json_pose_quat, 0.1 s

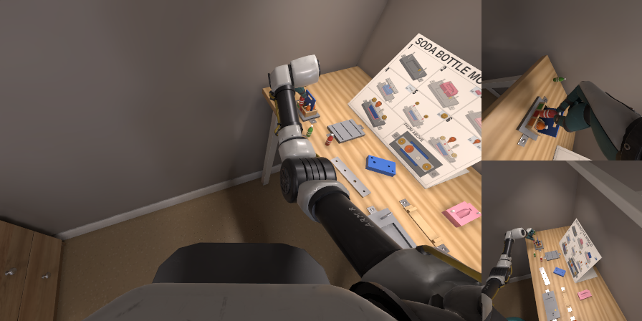R 707 -225 101, 17 -52 -84, 94 34 -1, 0, tips 15 34 125, 17 52 126, 7 44 71, -10 41 63, -22 39 57. Base. Camera 66 -2 615, 55 1 -84, 1 -100 0
{"arm": {"position": [0.707, -0.225, 0.101], "rotation": [0.228, 0.550, 0.786, -0.169], "gripper": 0.000, "thumb": [0.015, 0.034, 0.125], "index": [0.017, 0.052, 0.126], "middle": [0.007, 0.044, 0.071], "ring": [-0.010, 0.041, 0.063], "little": [-0.022, 0.039, 0.057]}, "base": [0.000, 0.000, 0.000]}

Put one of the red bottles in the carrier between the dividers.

{"arm": {"position": [0.707, -0.230, 0.096], "rotation": [0.230, 0.553, 0.785, -0.157], "thumb": [0.016, 0.039, 0.124], "index": [0.017, 0.052, 0.125], "little": [-0.021, 0.039, 0.057]}}
